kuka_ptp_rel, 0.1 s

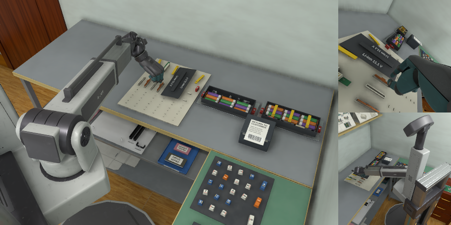R joints -40 79 156 -36 -89 109, 592 308 68, 1 0 -100, 43 -90 0, 0, tips 21 41 121, 21 63 123, 6 36 87, -9 31 79, -18 32 70. Torso joints 692. Base. Camera -8 -618 1030, 40 55 -73, 80 -60 -2

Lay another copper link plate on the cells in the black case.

PTP_REL {A1 0.18, A2 -0.32, A3 3.8, A4 -0.04, A5 0.36, A6 0.04}
